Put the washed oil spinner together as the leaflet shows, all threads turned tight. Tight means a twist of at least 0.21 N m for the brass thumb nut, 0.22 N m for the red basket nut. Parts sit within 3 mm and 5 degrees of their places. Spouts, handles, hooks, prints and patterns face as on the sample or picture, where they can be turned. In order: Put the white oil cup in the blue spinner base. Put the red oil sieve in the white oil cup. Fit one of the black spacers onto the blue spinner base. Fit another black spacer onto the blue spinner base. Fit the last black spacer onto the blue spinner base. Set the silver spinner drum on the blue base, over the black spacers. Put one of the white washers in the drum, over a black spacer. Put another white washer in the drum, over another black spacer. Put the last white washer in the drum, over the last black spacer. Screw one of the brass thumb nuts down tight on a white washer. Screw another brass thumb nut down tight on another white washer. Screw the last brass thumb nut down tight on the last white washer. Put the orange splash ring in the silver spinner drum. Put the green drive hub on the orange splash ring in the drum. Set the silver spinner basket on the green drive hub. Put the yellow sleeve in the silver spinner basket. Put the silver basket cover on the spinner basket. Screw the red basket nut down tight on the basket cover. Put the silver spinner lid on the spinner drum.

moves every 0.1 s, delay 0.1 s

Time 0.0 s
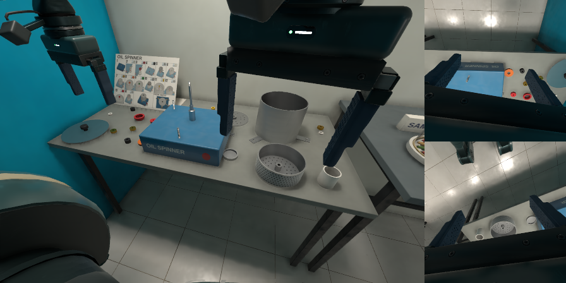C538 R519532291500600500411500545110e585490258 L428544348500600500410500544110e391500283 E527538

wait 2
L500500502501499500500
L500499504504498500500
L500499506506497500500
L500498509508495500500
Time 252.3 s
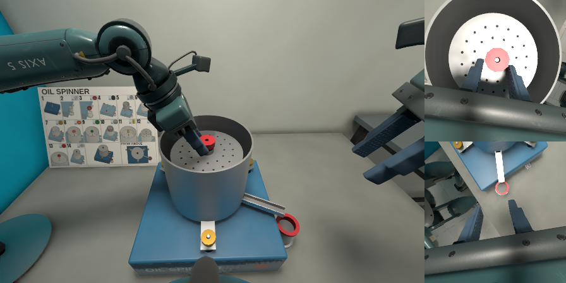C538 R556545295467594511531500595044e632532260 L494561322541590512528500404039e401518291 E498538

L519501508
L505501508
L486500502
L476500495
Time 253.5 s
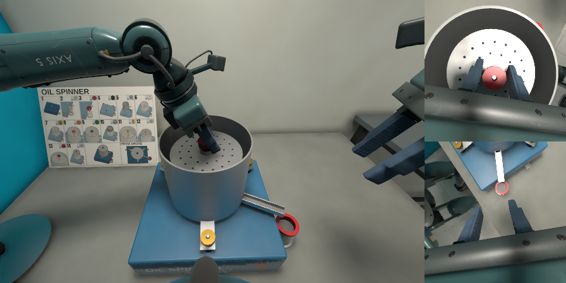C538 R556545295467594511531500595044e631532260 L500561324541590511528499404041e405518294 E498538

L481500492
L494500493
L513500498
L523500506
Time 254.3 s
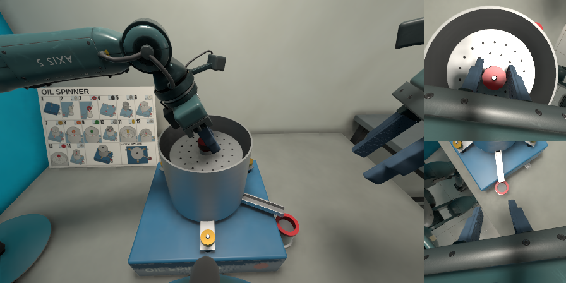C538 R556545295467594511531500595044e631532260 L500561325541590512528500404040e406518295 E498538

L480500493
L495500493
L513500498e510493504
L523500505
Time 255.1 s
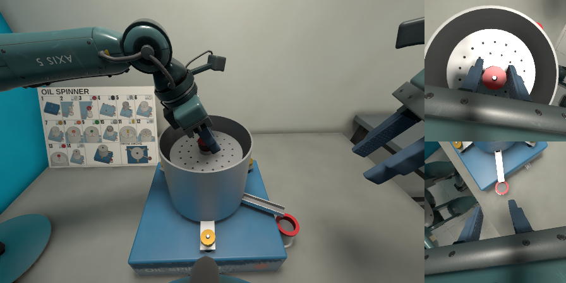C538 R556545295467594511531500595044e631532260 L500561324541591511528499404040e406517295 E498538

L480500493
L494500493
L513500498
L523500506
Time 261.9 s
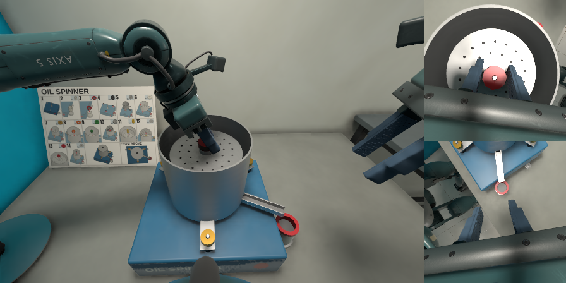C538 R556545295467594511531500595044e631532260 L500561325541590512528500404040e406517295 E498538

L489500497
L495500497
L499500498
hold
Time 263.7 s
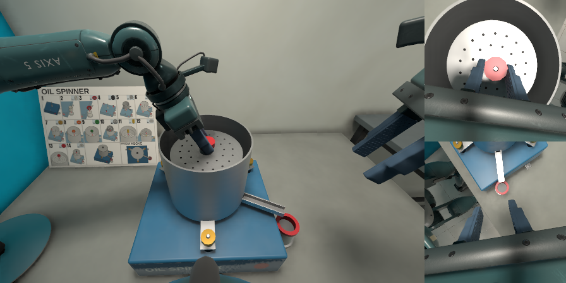C538 R556545295467594511531500595044e631532260 L497562323542590510523499403034e403519293 E498538

L500500500500506500500
L500500500500505500500
hold
L500500501500503500500
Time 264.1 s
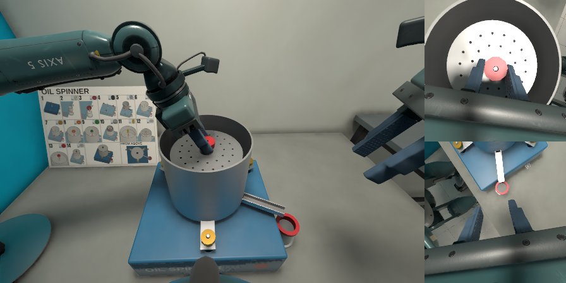C538 R556545295467594511531500595044e631532260 L497562323542590507517499402034e404519294 E498538

L500500501500504500500
hold
L500500500500503500500
L500500500500503500500
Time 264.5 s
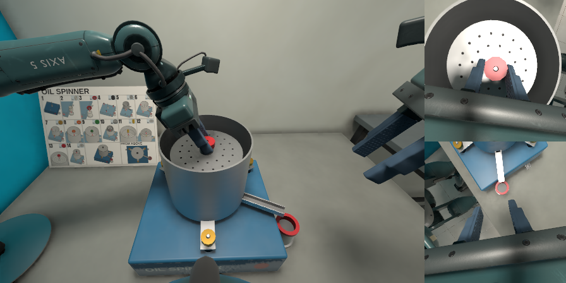C538 R556545295467594511531500595044e631532260 L497562323543590505514499401034e404520294 E498538

L500500500500504500500
L500500500500499500500
hold
hold
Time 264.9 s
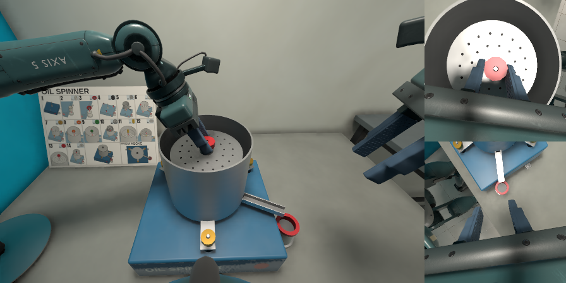C538 R556545295467594511531500595044e631532260 L497562323543590504512499401034e404520294 E498538

hold
hold
L500500500500502500500
L500500500500504500500
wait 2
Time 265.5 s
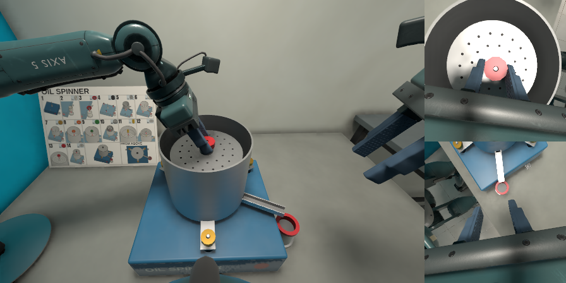C538 R556545295467594511531500595044e631532260 L497562323543590504511499401034e404521294 E498538

L500500500500502500514
hold
hold
hold
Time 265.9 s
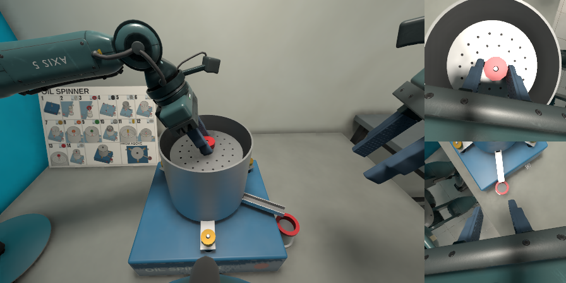C538 R556545295467594511531500595044e631532260 L497561323543590503509499400043e404521294 E498538

L500499500
L500493500
L500485500
L500471500500500501500
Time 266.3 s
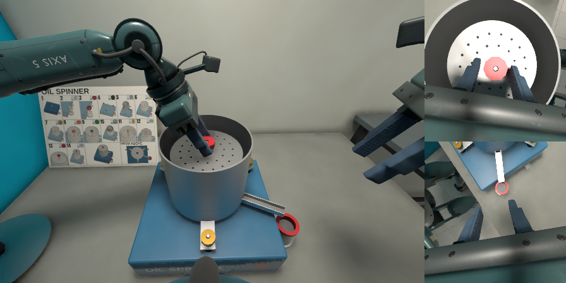C538 R556545295467594511531500595044e631532260 L497560323543590503509499400048e404520294 E498538

L498459499500500503500
L491454498500500505500
L482458495500501505500
L467482492499501505500
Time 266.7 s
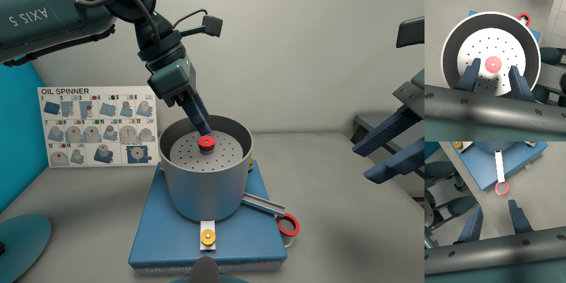C538 R556545295467594511531500595044e631532260 L495545323539592503509500400048e407513293 E498538

L455508489499500505500e469504481
L450524487499500505500
L450527487500501505500
L451529487500501505500
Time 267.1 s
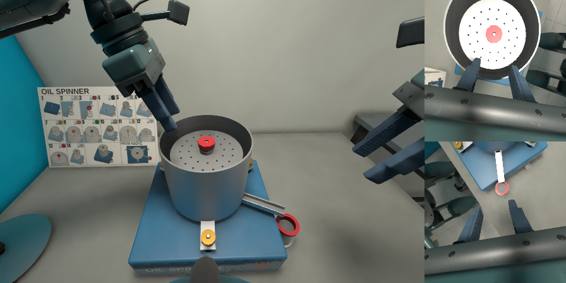C538 R556545295467594511531500595044e632532260 L479545318533594502508499400048e396514286 E498538

L451528488499500505500
L451528487499500505500
L451528487500501504500
L451528487500501504500e474517463
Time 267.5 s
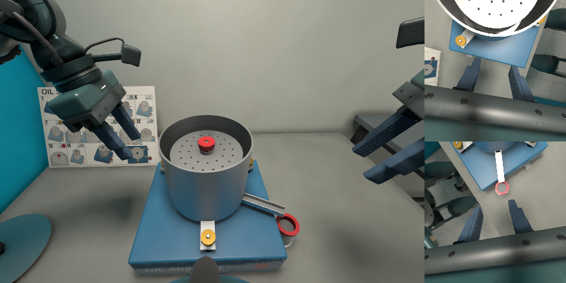C538 R556545295467594511531500595044e632532260 L458556312527596501507499400048e382523274 E498538

L450527488499500505500
L451526488499500505500
L451528487499500505500
L451528487500501505500
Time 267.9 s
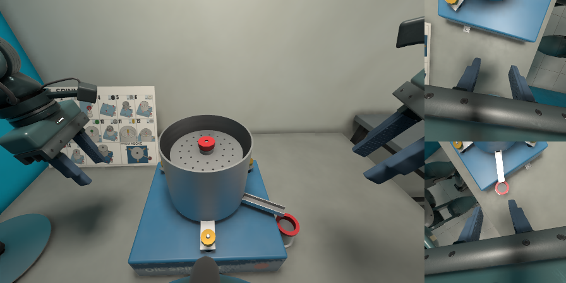C538 R556545295467594511531500595044e631532260 L438568307521598500507499400048e372531258 E498538

L451528488500501505500
L451527488500500504500
L450527487500500504500
L451527487500500505500
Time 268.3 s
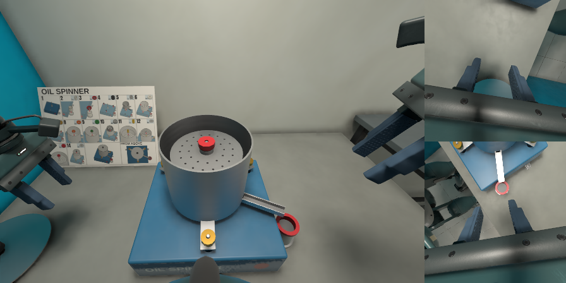C538 R556545295467594511531500595044e631532260 L417579301515599500506499400048e367538240 E498538

L451527488499500505500
L451528488499500505500
L451527488500501505500
L451527487500501505500e503506473
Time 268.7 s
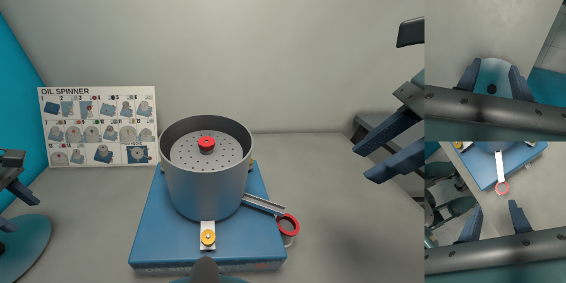C538 R556545295467594511531500595044e631532260 L397591296509600499506499400048e366541226 E498538

L452527487500500505500e504506478
L454526488500500504500e504506483
L459523490500500504500e502501488
L473519494500500503500e501499494
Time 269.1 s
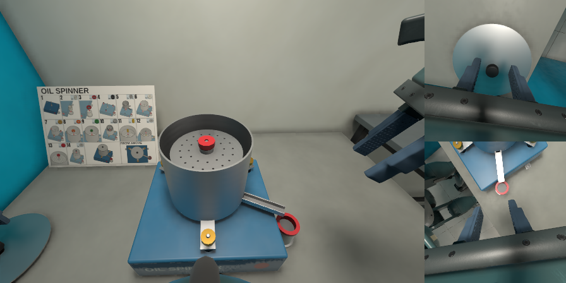C538 R556545295467594511531500595044e631532260 L377602290503600499505499400048e368543216 E498538

L487515497500500502500e501501498
L496508499
L499503500500500501500
hold
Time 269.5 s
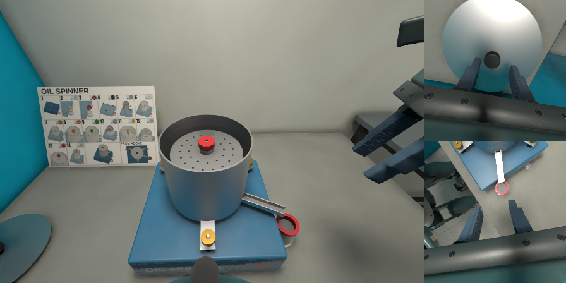C538 R556545295467594511531500595044e631532260 L369609288501600499505499400048e368544214 E498538

hold
L500505502
L499511503
L499517503500501500500
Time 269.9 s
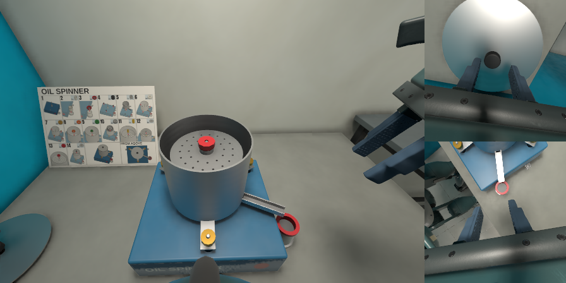C538 R556545295467594511531500595044e631532260 L369610288500600499505499400048e368544215 E498538

L499519503
L500517502
L500513501
L500507500
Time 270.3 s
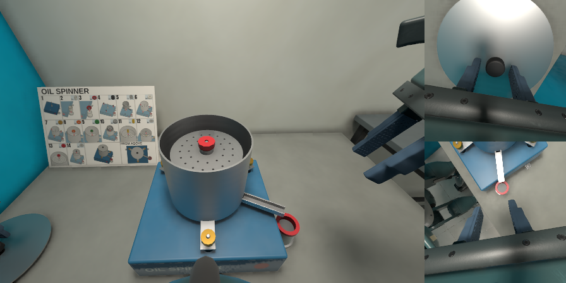C538 R556545295467594511531500595044e631532260 L369617289500600499504499400048e367543217 E498538

hold
L500500500
L500500500500500500472
hold
hold
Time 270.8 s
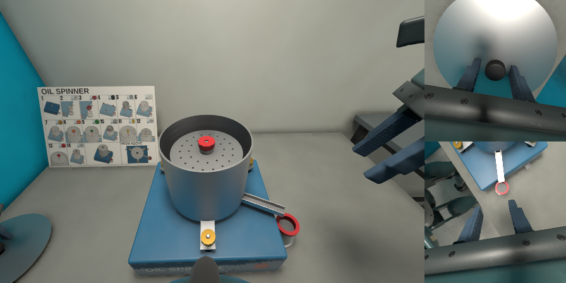C538 R556545295467594511531500595044e631532260 L369619289500600499504499400044e367543218 E498538

hold
hold
hold
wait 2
L500493500
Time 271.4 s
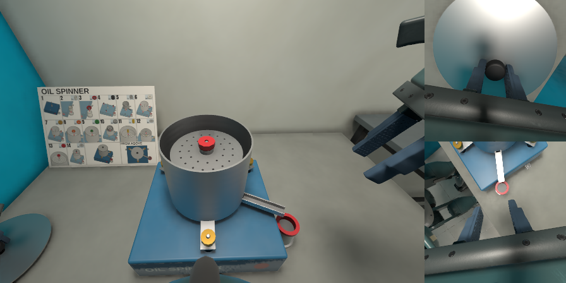C538 R556545295467594511531500595044e631532260 L369619289500600499504499400031e367543218 E498538

L500484500
L500470500
L500457500
L500447500
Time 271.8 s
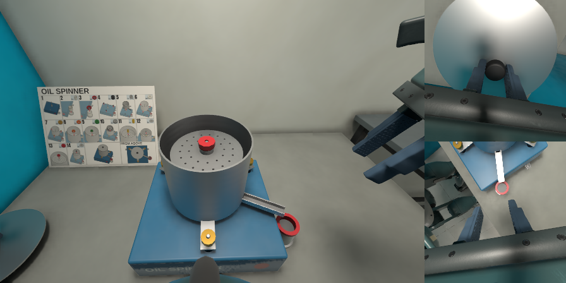C538 R556545295467594511531500595044e632532260 L369610289500600499504499400031e368543216 E498538

L502444500
L506444501
L511445503e499502510
L521449506
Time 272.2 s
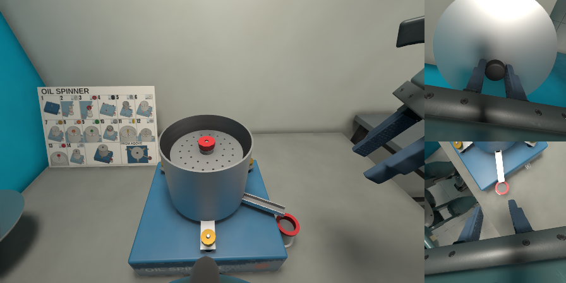C538 R556545295467594511531500595044e632532260 L370587290500600499504499400031e368543216 E498538

L531455508
L541464510500500500500
L547470512
L549476512
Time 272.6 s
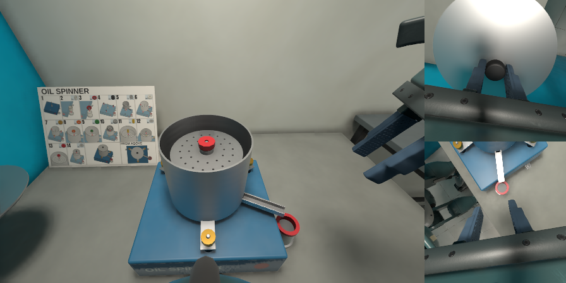C538 R556545295467594511531500595044e631532260 L384570293499600499504499400031e366541224 E498538

L551479513
L552480513
L552480513
L552479513e510479542
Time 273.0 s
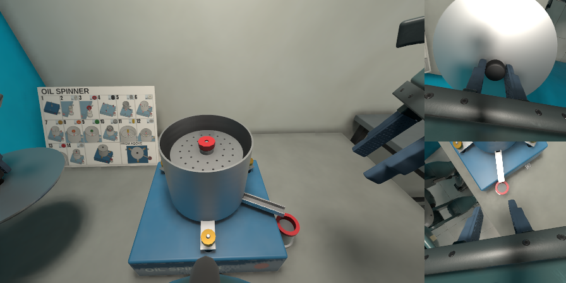C538 R556545295467594511531500595044e631532260 L405561299499600499504499400031e367536240 E498538

L552479513
L552479513
L551481513
L551480513e525472537
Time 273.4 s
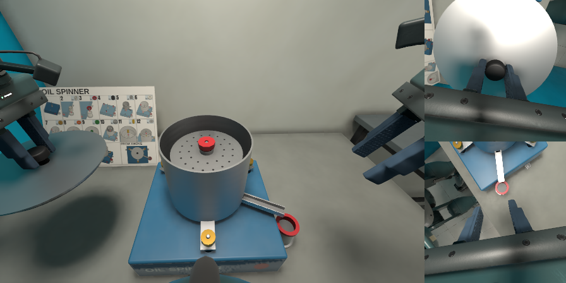C538 R556545295467594511531500595044e632532260 L429552305499600499504499400031e375525263 E498538

L552479512e529463530
L552479512e533461527
L551479513e536468528
L551480513e539474528
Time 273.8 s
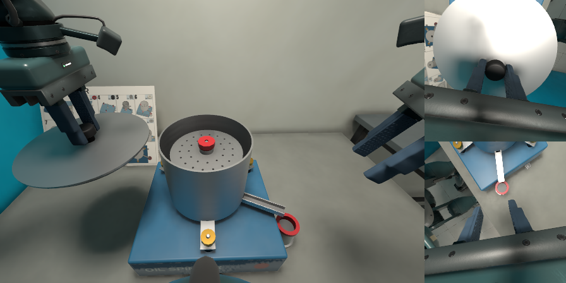C538 R556545295467594511531500595044e631532260 L448544310498600499504499400031e385514273 E498538

L551480513e541478526
L551480512e544474520
L551479513e546472514
L551480513e548476512
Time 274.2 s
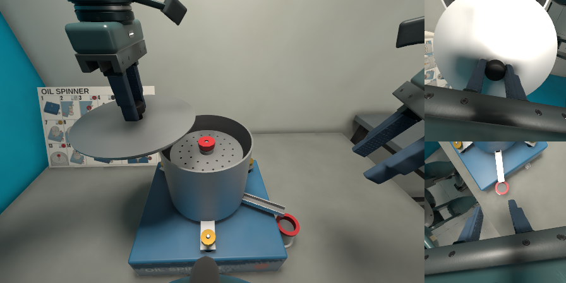C538 R556545295467594511531500595044e631532260 L469536316499600499504499400031e403503284 E498538

L550484513e548484512
L547496511
L542509510
L530524508
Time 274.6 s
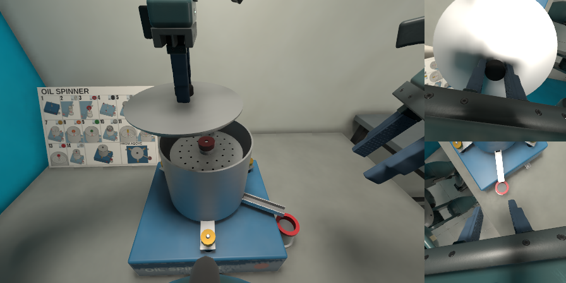C538 R556545295467594511531500595044e631532260 L490532321499600499504499400031e423495290 E498538

L516532505
L506529502
L501520500
L500510500
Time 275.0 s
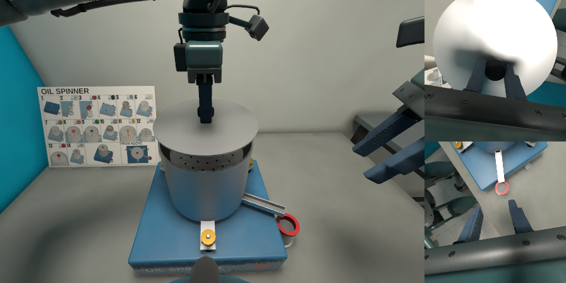C538 R556545295467594511531500595044e631532260 L497544323499600499504499400031e429499295 E498538

hold
hold
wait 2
L500502500
L499506500
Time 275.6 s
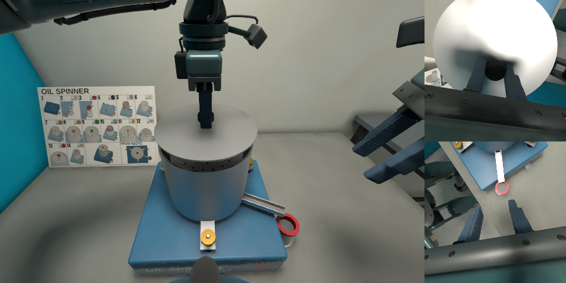C538 R556545295467594511531500595044e631532260 L496546323499600499504499400031e428501295 E498538

L499508500
L499508500
hold
hold
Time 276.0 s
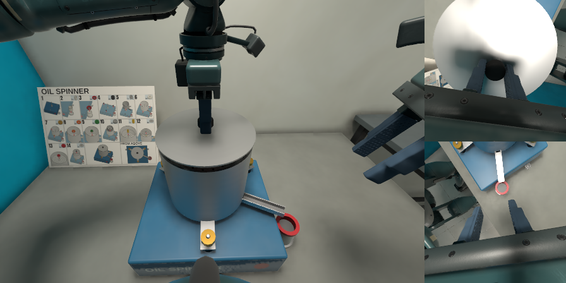C538 R556545295467594511531500595044e631532260 L496549323499600499504499400031e427502296 E498538

L500499500
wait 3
L501500500
L501502500
L500503500
L500504500
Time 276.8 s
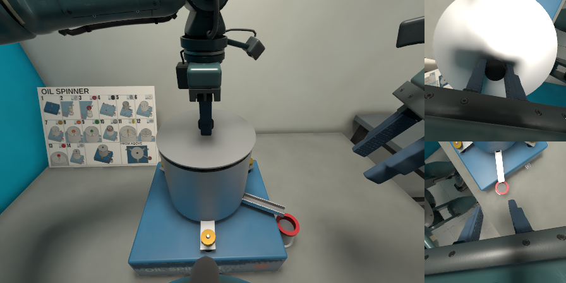C538 R556545295467594511531500595044e631532260 L496550323499600499504499400031e427502296 E498538

L500504500
L500505500
L500504500
L500504500
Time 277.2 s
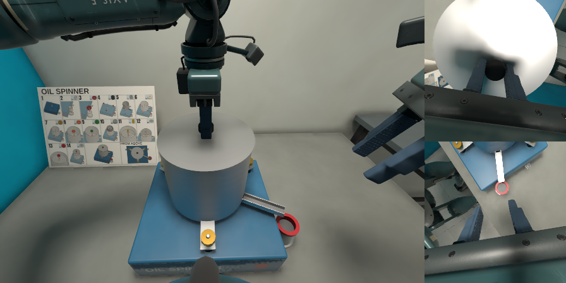C538 R556545295467594511531500595044e631532260 L496552323499600499504499400031e427503297 E498538

L500504500
hold
L500499500
hold
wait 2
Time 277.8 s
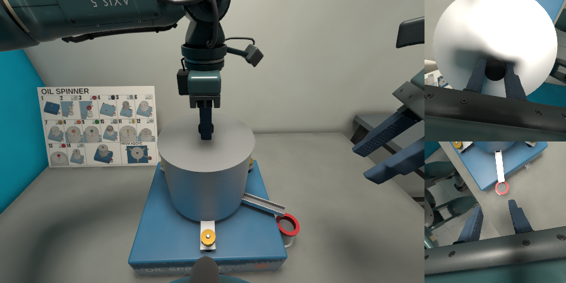C538 R556545295467594511531500595044e631532260 L496553323499600499504499400031e427504297 E498538

hold
hold
L500500500500500500512
hold
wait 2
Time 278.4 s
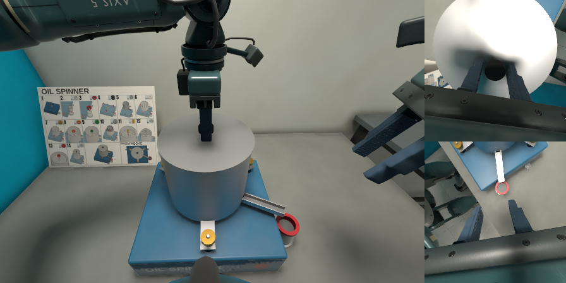C538 R556545295467594511531500595044e631532260 L496553323499600499504499400043e427504297 E498538

hold
L500495499
L500489499
L497478498
L493469496
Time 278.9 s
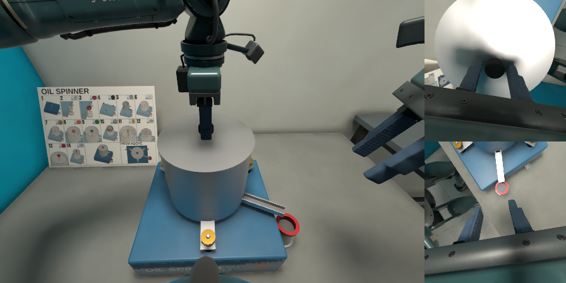C538 R556545295467594511531500595044e631532260 L496551323499600499504499400043e427503297 E498538

L480476489
L465491479
L455501474
L453502473e451503478
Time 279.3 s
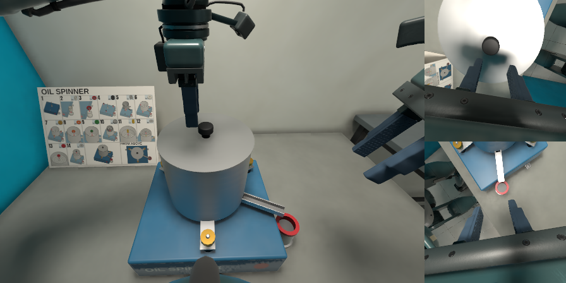C538 R556545295467594511531500595044e631532260 L488542318499600499504499400043e420500292 E498538

L453502473500500500500
L454502473
L454502473
L454502473
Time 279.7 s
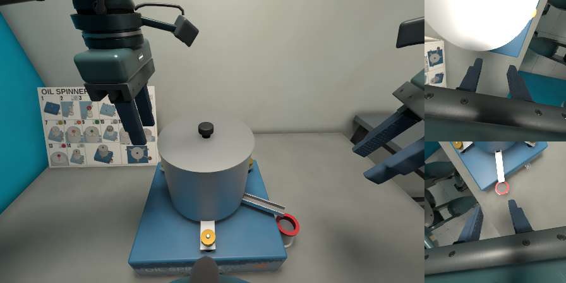C538 R556545295467594511531500595044e632532260 L469543307500600500504500400043e400503282 E498538

L453502473
L454502473e463517463
L456502474e468517462
L461502477
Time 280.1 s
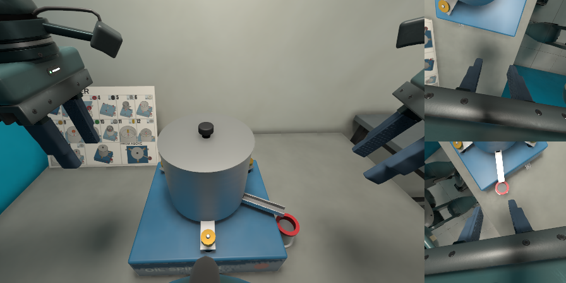C538 R556545295467594511531500595044e632532260 L450544295500600500504500400043e383510268 E498538

L473506484
L486509492
L495507497
hold
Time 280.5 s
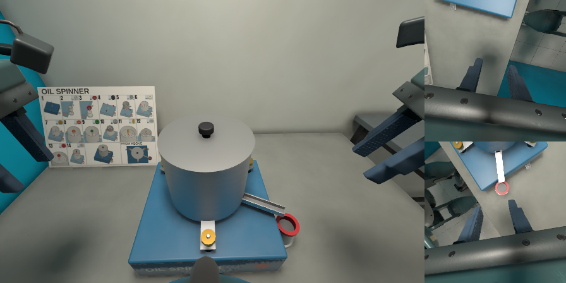C538 R556545295467594511531500595044e632532260 L438546288500600500504500400043e375517257 E498538

hold
hold
hold
hold
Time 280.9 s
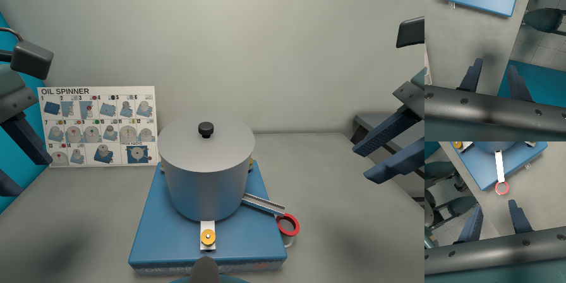C538 R556545295467594511531500595044e631532260 L438546288499600499504499400043e375517257 E498538

hold
hold
hold
hold
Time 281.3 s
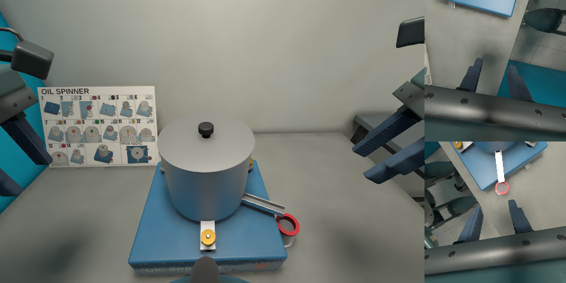C538 R556545295467594511531500595044e631532260 L438546288499600499504499400043e375517257 E498538

done
